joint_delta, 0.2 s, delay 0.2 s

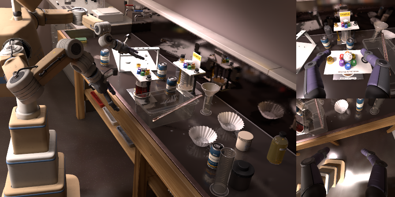R joints 101 80 -70 118 -84 3 -139, 415 -421 368, 54 17 -82, 3 -98 -19, 84, tips 0 -51 146, 0 50 146. L joints 87 24 -94 84 -52 -59 -128, 644 217 294, 87 17 -47, 19 -98 0, 79, tips 0 49 146, 0 -47 146. Torso joints 629. Base. Camera 257 -1570 1059, 22 84 -50, 97 -21 7

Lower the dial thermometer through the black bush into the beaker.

R499499499498501499498501t500500500i500500500 L466522604645216423715501t500500500i500499500 B500500500
